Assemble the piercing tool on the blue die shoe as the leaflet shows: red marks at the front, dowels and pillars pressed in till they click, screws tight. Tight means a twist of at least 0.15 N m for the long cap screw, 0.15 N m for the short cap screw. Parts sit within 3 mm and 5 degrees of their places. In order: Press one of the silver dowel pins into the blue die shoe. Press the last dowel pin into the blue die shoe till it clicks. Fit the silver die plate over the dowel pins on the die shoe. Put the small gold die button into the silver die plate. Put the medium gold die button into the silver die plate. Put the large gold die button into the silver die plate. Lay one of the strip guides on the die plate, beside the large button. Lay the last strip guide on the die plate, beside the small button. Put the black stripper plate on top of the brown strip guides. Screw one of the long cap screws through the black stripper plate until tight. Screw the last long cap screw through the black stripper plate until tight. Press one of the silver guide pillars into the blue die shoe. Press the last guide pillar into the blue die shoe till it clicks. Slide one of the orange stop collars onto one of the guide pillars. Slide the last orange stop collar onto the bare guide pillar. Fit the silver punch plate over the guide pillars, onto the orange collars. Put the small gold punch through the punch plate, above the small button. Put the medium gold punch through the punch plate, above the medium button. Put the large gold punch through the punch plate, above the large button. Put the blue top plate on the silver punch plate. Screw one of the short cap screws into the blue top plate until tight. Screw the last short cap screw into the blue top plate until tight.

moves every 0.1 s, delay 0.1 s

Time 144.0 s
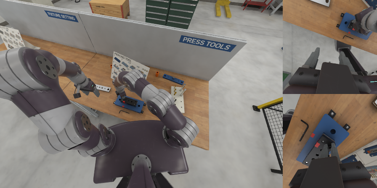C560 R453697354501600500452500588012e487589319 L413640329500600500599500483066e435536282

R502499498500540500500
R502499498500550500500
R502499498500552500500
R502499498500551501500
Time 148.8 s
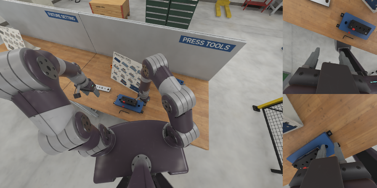C560 R503694338500600501578501438030e510569321 L413640329500600500599500483066e435536282

R553500495499456499500
R553500500500457499500e542500506 Le500499500
R553500505500456500500e545501500
R553499510499456500500e546502496 Le501501499
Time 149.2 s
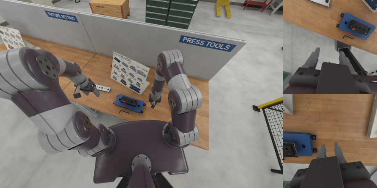C560 R525694336500600501600500498030e526567326 L413640329500600500599500483066e435536282

R553498513499457500500e545503496 Le500499500
R555499513500457500500
R555501512500457499500
R555501512501456498500
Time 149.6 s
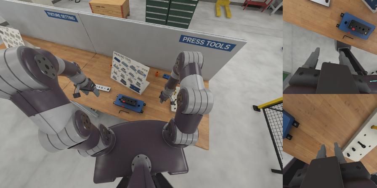C560 R547693342498600500581502559030e545567325 L413639329500600500599500483066e435535282

R554500512501457498500
R552500511500458499500
R547499511500463499500
R536499508500471499500
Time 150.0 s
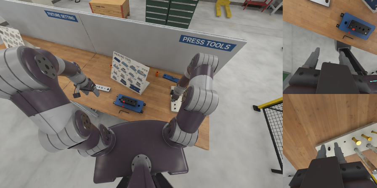C560 R569693347498600499531501595030e560570324 L413639329500600500599500483066e435535282

R523499505500481498500
R511499502500491498500
R504499501
hold
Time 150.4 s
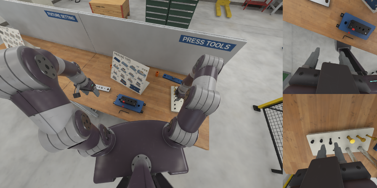C560 R577693349500600499508501600030e567572323 L413639329500600500599500483066e435535282

R500499500501500500500
hold
hold
hold
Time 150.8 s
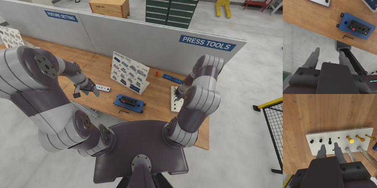C560 R578693349500600500508500600030e567572323 L413639329500600500599500483066e435535282

hold
hold
R499500499
hold
R499500499
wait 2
R499507499
